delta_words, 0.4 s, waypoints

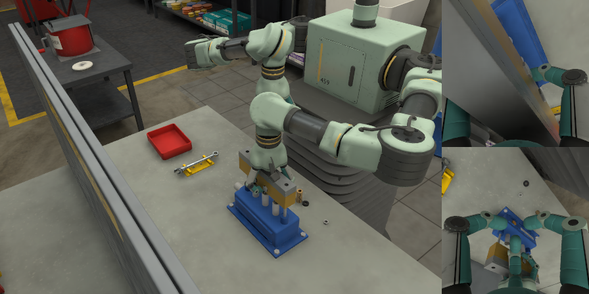R 107 559 840, 0 100 0, 75 0 -66, 27, tips 0 -21 133, 19 11 133, -18 11 132. L 79 645 666, 1 100 1, -84 1 -55, 28, tips 0 23 134, 19 -11 133, -19 -10 132. Base. Camera 777, -4 60 80, 100 7 0

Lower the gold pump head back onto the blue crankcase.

R right 0 close 1t500500500i500500500m501500500 L up 3 tipaway 0 close 15t500493494i498502497m504507494 B500500500
